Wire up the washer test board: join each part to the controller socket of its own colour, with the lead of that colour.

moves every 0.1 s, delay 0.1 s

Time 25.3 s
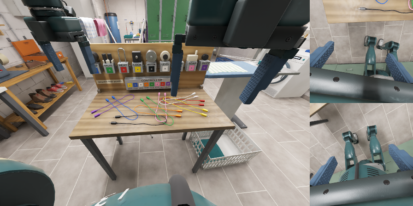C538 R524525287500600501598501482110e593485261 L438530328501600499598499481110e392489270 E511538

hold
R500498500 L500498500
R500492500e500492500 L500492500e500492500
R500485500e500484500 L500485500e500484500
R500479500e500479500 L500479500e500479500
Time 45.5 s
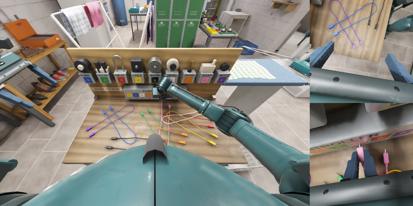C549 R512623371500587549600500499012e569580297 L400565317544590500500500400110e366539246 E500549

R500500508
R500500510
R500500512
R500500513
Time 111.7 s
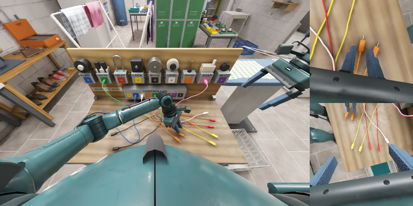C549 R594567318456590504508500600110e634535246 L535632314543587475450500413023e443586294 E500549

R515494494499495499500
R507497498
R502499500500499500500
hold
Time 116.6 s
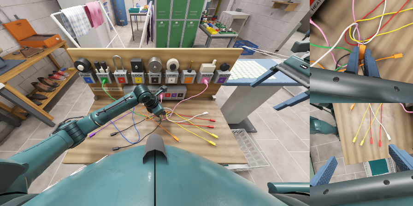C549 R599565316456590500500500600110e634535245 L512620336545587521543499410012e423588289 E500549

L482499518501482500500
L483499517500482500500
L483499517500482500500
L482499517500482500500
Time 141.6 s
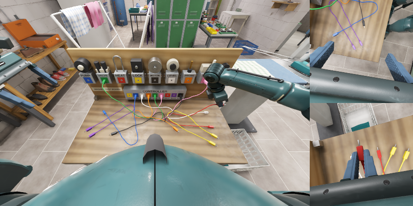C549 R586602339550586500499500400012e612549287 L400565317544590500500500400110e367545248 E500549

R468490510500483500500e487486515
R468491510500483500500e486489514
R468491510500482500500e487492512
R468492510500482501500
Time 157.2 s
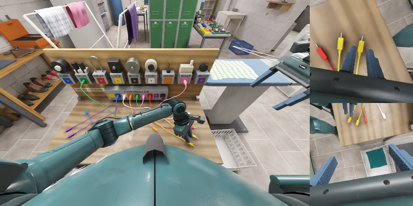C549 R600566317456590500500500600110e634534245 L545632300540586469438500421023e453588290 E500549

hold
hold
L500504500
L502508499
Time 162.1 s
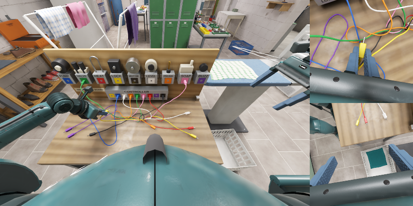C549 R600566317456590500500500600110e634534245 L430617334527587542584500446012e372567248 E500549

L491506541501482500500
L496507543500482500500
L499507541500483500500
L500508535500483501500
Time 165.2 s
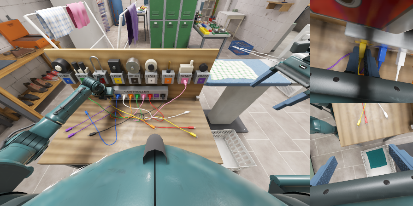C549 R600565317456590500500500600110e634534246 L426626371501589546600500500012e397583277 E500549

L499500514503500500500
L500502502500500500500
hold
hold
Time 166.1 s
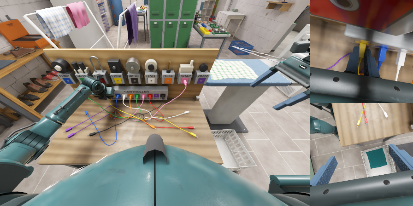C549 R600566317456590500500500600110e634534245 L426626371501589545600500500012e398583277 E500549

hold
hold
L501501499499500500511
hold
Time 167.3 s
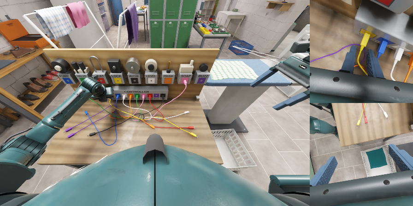C549 R600566317456590500500500600110e634534245 L426622363491588546598500521023e396585273 E500549

L500496476500482500500
L500496474500482500500
L500496472500481500500
L500496471499481500500
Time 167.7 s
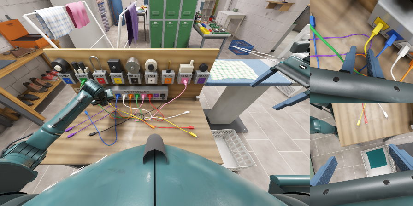C549 R600566317456590500500500600110e634534245 L426620352478588542588500547023e397588269 E500549

L500496471499482500500
L500496471500482500500
L498495472500481500500
L496494474499481500500e503504497
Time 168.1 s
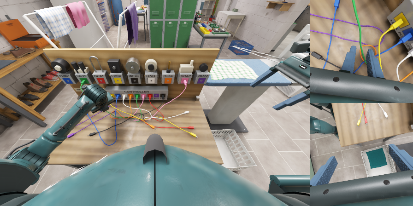C549 R600566317456590500500500600110e634534245 L426618339467588534572500570023e398592266 E500549

L492492479499482500500e496496502
L487490485499482500500e477475510
L481488490500482500500e467459514
L475488492500481500500e470459510
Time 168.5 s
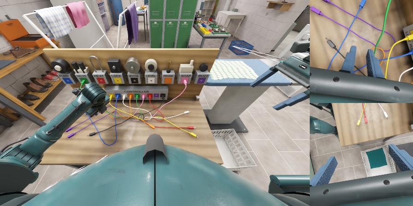C549 R600565317456590500500500600110e634534245 L421613331459588523549500587023e395588267 E500549

L473492494499481499500e478470504
L473496495499481499500e484479500
L472500495500481499500e489487496
L471503495500482499500e490488494
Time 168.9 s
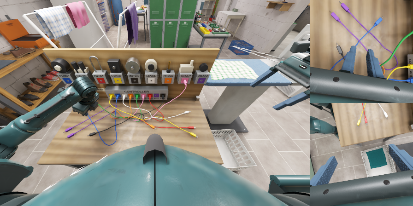C549 R600565317456590500500500600110e634534245 L410610329454588510523500597023e384574269 E500549

L471505495500482500500e488484494
L471505495500481500500e488481496
L471504495500482500500e488481496
L471504494500482500500e491486496
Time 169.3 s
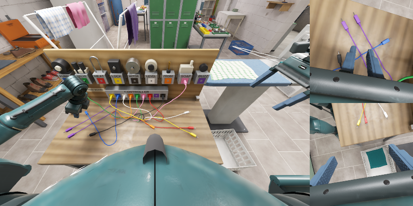C549 R600566317456590500500500600110e634534245 L397613326454589497494500600023e380568267 E500549

L472504494500482500500
L471505495500482499500
L471506495500482500500
L473508495500482500500
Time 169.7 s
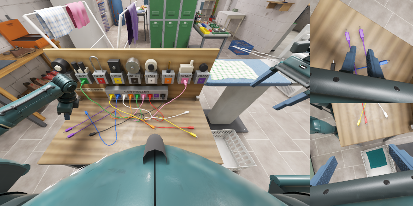C549 R600566317456590500500500600110e634534245 L384614324457589484467501594023e376564264 E500549

L478515496500483501500
L483523497500485502500
L489529498499489502500
L494530499498491502500
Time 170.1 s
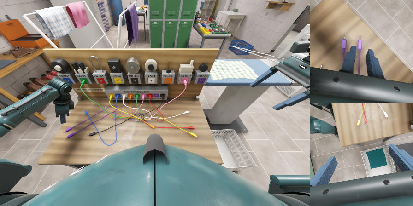C549 R600566317456590500500500600110e634534245 L375622322460588473445500583023e377565264 E500549

L498524500498494501500
L500516500499497501500
L500508500
hold
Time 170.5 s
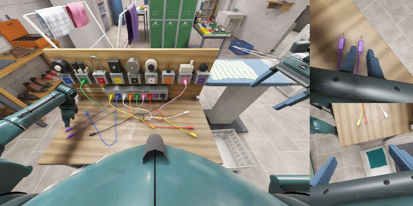C549 R600566317456590500500500600110e634534245 L374632322461586468438501579023e381570267 E500549

hold
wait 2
L499504500
L498509499501499500500
L496514497501498500500
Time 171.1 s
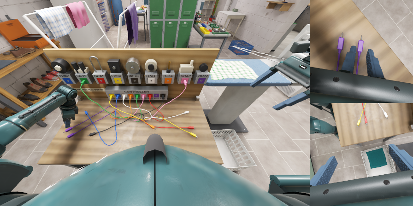C549 R600566317456590500500500600110e634534245 L373633322461586468438501579023e381571267 E500549

L495518496501498500500
L496518496
L497514498
L498510498e500500501
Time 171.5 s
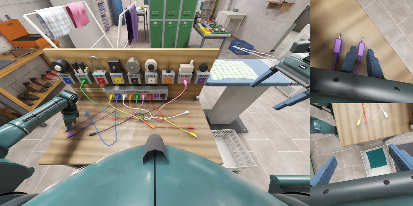C549 R600566317456590500500500600110e634534245 L372640320461587468437500577023e382573266 E500549

L499507499
hold
hold
L500500500500500500477
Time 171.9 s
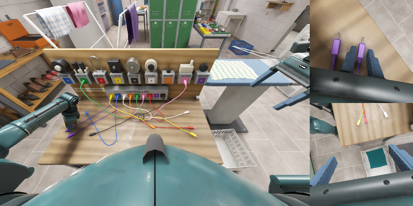C549 R600566317456590500500500600110e634534245 L371643320461587468437500577023e382573266 E500549

hold
hold
hold
hold
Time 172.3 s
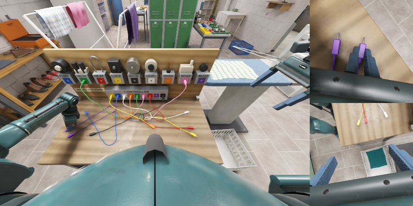C549 R600566317456590500500500600110e634534245 L371643320461587468437500577012e382573266 E500549

hold
L500496500
L500490500
L500482499500501500500
L500475499500502500500
L500468499500502500500
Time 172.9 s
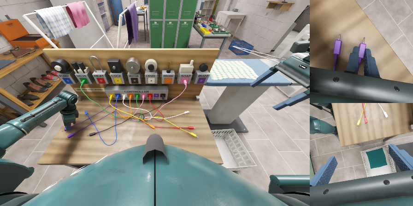C549 R600566317456590500500500600110e634534245 L371638320461587469437500578012e381571265 E500549

L502464500500502500500
L506466501500504500500
L512471503499507500500
L522477506499511501500
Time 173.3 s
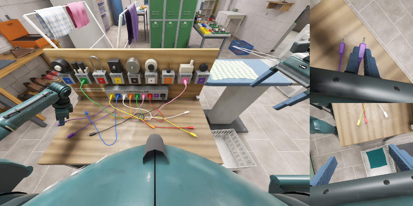C549 R600566317456590500500500600110e634534245 L372624320460587471441499581012e377566263 E500549

L530482508500514501500
L536486509500516500500e505500511
L539489511499517500500e507498515
L541492512499517500500e507493518
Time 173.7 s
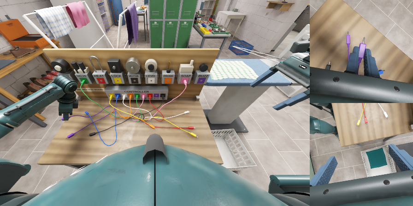C549 R600565317456590500500500600110e634534245 L385615323454587480458499591012e378565266 E500549

L542495512500518500500e508492520
L541499511500518500500e509493520
L541501511500518499500e512497520
L542502512500518499500e514497521
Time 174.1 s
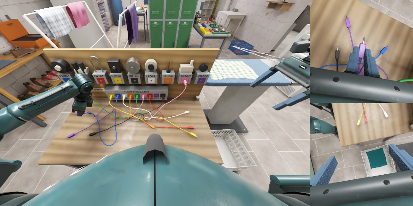C549 R600566317456590500500500600110e634534245 L403613328450586492485500599012e382562275 E500549

L542504512500518500500e517500521
L541504512500518500500e520504520
L541504512500518500500e520506518
L542504512500518500500e522506518
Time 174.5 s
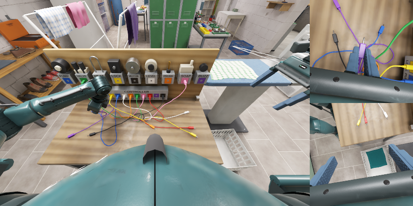C549 R600566317456590500500500600110e634534245 L421614334450586506512500599012e389563284 E500549

L542504512500518500500e523505518
L542504512500518500500e523504517
L542505512500518499500e523503516
L542504512500518499500
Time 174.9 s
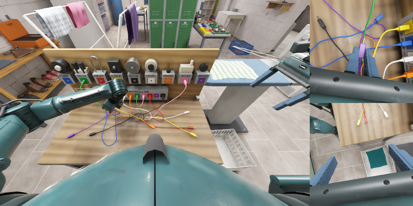C549 R600566317456590500500500600110e634534245 L440616339453586520539500592012e399565292 E500549

L542504512500518500500
L541504512500518500500
L541504512500518500500
L542503513501518500500e525498512
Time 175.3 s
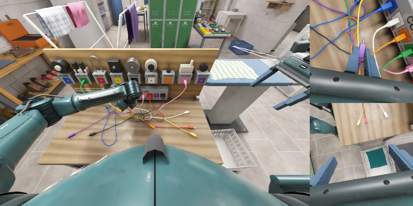C549 R600565317456590500500500600110e634534245 L458618344461587531562500578012e410566298 E500549

L542503512500518500500e525497511
L542503512500518499500e525498509
L542503512500518499500e525498508
L542501512500518500500e525497508
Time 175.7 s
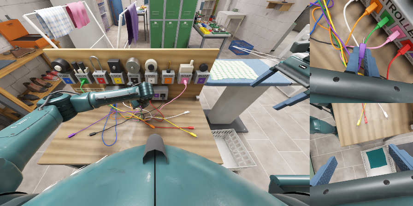C549 R600566317456590500500500600110e634534245 L477620350471586541581500558012e422566303 E500549

L541501512500518500500e525501505
L538501513500518499500e522502503
L534503514500518499500
L525506516501518500500
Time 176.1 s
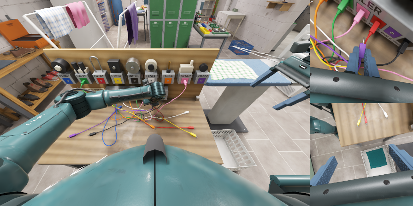C549 R600566317456590500500500600110e634534245 L495620355483587547594500534012e433566305 E500549

L516508517501517500500
L508510515500515500500
L502511512500512500500
L499509508500508500500
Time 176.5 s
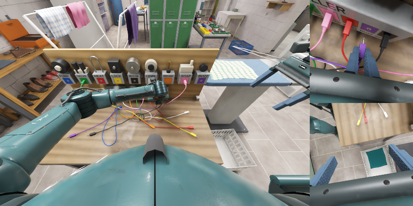C549 R600566317456590500500500600110e634534245 L503624362495586550600500509012e436565306 E500549

L500506504500505499500
L500503501
hold
L500500500
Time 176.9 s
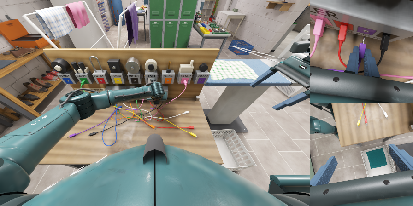C549 R600566317456590500500500600110e634534245 L503627364500586550600500500012e435566305 E500549

hold
hold
L501499502500500501500
L502497504499500501500
L502497505
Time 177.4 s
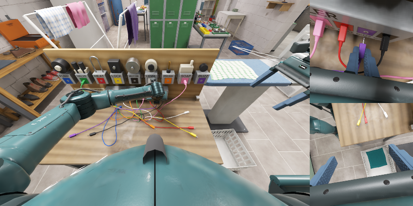C549 R600566317456590500500500600110e634534245 L503626365500587550600500500012e435566305 E500549

L500499505
L500500505
L500500506
L500499506
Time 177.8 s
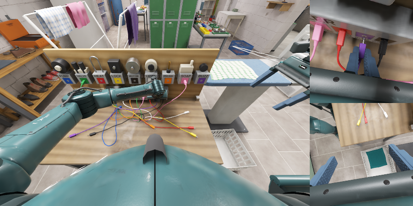C549 R600566317456590500500500600110e634534245 L503626367499587549600501500012e437565306 E500549

L500499506
L500500507
L500500508
L500500510
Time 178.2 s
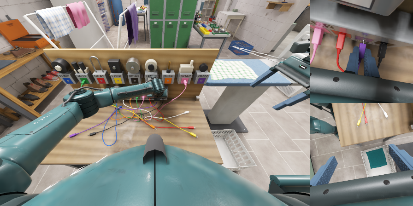C549 R600566317456590500500500600110e634534246 L503626369499587549600501500012e438565306 E500549

L500500509
L500500511
L500500513
L500500515
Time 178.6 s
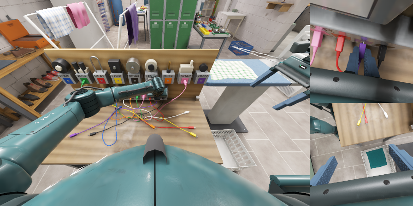C549 R600565317456590500500500600110e634534246 L503626371499588548600501500012e440565307 E500549

L500501514
L500501501501500500500
hold
hold
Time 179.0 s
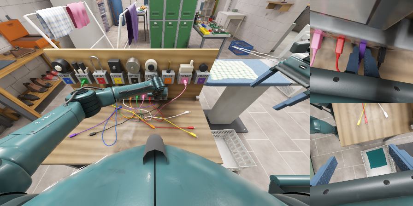C549 R600566317456590500500500600110e634534245 L503626370499588548600501501012e440565306 E500549

hold
hold
hold
L500500500502500499500
L500500498
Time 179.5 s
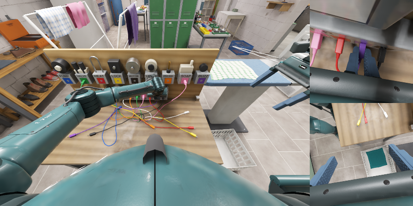C549 R600566317456590500500500600110e634534245 L503626371499588548600501501012e440565306 E500549

hold
hold
L501500498500500500511
L501500499
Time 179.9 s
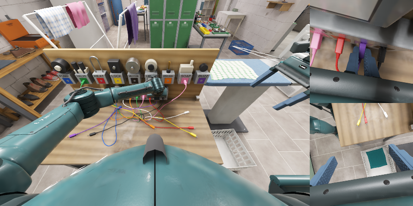C549 R600566317456590500500500600110e634534245 L503626370500587550600500500012e439565306 E500549

L500498498500501501500
L499496496500502501500
L499493494500504500500
L500491493500507500500
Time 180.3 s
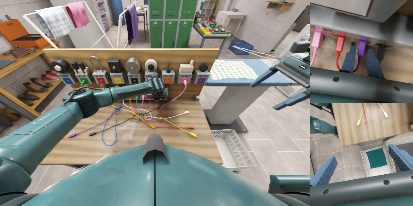C549 R600566317456590500500500600110e634534245 L503625369500587549600501498023e438565306 E500549

L500491492500511500500
L500492492500514500500
L500494492499516500500
L500496491499517500500
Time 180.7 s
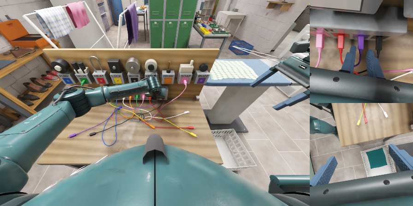C549 R600566317456590500500500600110e634534245 L503621366509587549598501480023e432564306 E500549

L500496490500518500500e483494499
L499496490500518500500e482493498
L498496489500518500500e482494497
L497496488500517500500
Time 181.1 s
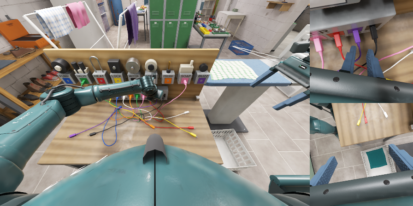C549 R600566317456590500500500600110e634534245 L503619361522587544589500454023e424562305 E500549

L497496488500517500500
L497497487499518500500
L497499487499518500500
L496501487500518500500
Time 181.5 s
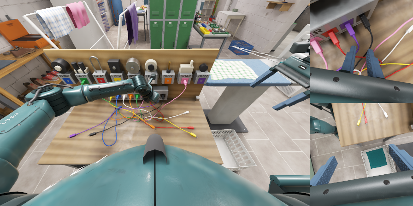C549 R600566317456590500500500600110e634534245 L501617356533587536573500432023e417560303 E500549

L497503487500518500500
L496505487499518500500
L496506487499518500500
L497506487500518500500
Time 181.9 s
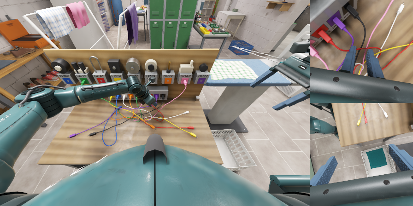C549 R600566317456590500500500600110e634534245 L500619350542587525552499415023e411559301 E500549

L497506487500517500500
L497506487500517500500e494498498
L496505487500518500500
L496505488500518500500
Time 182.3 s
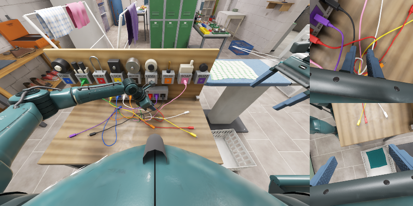C549 R600566317456590500500500600110e634534245 L498621344547587513528499404023e408559300 E500549

L496506488500518500500
L497506487500518500500
L497505487500518500500
L497505487500518500500
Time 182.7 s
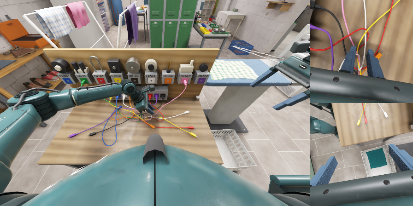C549 R600566317456590500500500600110e634534245 L497624339549587500501499400023e407560299 E500549

L496505487500518500500
L496505487500518500500
L497504487500518500500
L497504487500518500500
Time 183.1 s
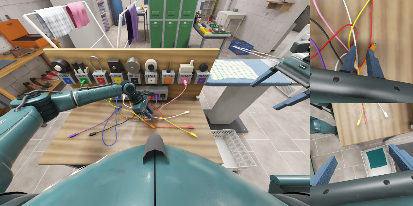C549 R600566317456590500500500600110e634534245 L495626333548587486474499404023e408562298 E500549

L496505488499518500500
L496507489500517500500e506500503
L498509491500515500500
L499510493500513500500
